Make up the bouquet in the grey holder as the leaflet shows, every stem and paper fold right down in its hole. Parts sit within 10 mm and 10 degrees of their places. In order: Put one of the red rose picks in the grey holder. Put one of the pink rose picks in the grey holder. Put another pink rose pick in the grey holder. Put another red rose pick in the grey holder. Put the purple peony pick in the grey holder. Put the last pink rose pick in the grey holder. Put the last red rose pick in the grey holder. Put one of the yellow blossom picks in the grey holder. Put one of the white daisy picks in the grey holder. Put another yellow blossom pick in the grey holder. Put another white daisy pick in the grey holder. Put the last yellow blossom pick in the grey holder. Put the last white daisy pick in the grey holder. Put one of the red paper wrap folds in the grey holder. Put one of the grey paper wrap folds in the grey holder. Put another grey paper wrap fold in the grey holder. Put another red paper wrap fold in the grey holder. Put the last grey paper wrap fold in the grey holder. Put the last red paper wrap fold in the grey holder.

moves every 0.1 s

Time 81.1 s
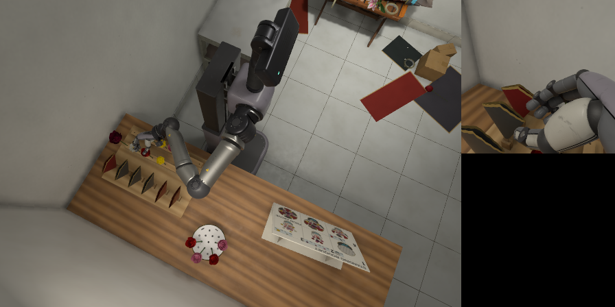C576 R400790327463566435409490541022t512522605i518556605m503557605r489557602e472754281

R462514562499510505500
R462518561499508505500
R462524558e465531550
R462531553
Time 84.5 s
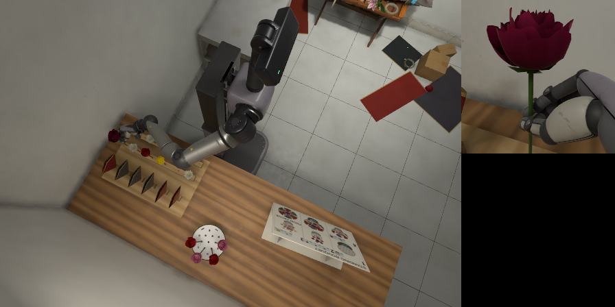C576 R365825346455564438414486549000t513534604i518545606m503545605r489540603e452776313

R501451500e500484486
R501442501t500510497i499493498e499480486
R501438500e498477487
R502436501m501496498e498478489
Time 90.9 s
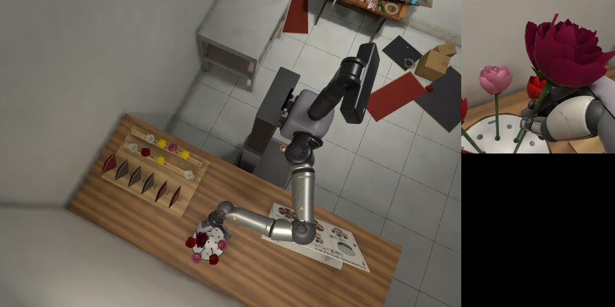C576 R475798229504582443400498491000t512535605i518543605m503544605r489538602e563737241

R508513490
R504510496
hold
hold
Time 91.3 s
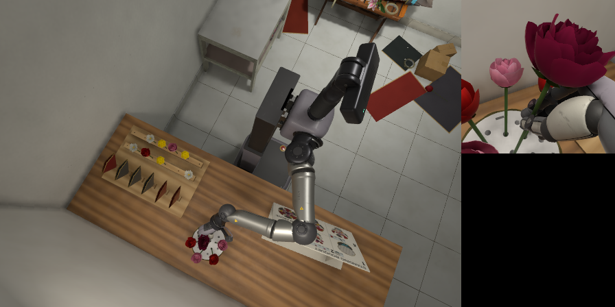C576 R476801227504582443400498491000t512535605i518543605m503544605r489538602e564737241

hold
hold
R498501499
R495502497
hold
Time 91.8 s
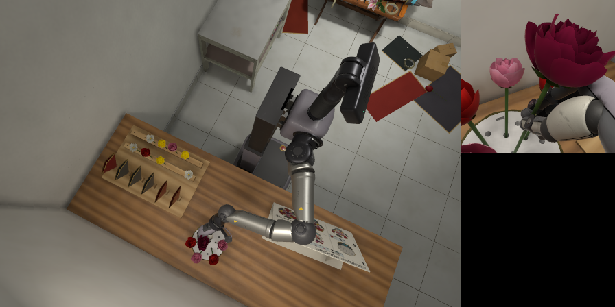C576 R476802226504582443400498491000t512535605i518543605m503544605r489538602e563738241

R497502499
R500503500
R501505500
R501507500
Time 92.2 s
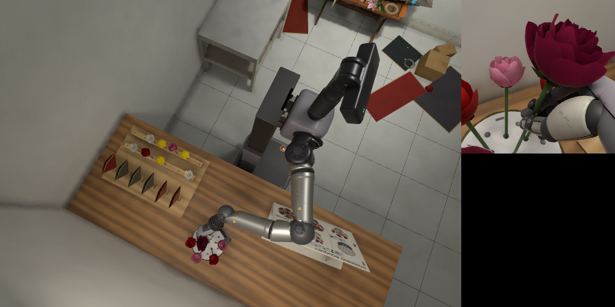C576 R475803226504582443400498491000t512535605i518543605m503544605r489538602e562738241

R501509500
R503512499
R504514498
R504515498
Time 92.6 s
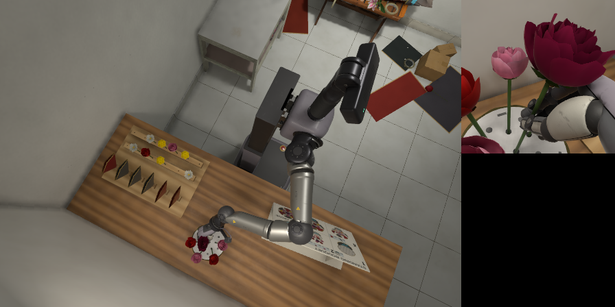C576 R476807225504582443400498491000t512535605i518543605m503544605r489538602e561739241

R504515498
R503513498t502509497m501495497
R503509498
R502505499
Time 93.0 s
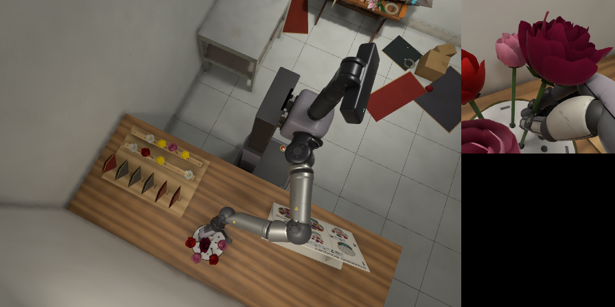C576 R476811224504582443400498491000t513535605i518543605m503544605r489538602e560740241

hold
hold
hold
Rt500505499i499498500m500497499
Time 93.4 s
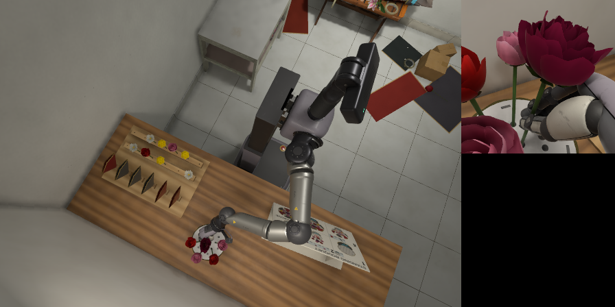C576 R476812224504582443400498491000t514535605i518543605m503544605r489538602e560740241

R501499501t499500500i500501500m500500501
R501498502t500498500i500501500m500502500r500502500
R501497503t500497500i501504500m500503500r500503500
R501494505t500497500i500505500m500505500r500505500
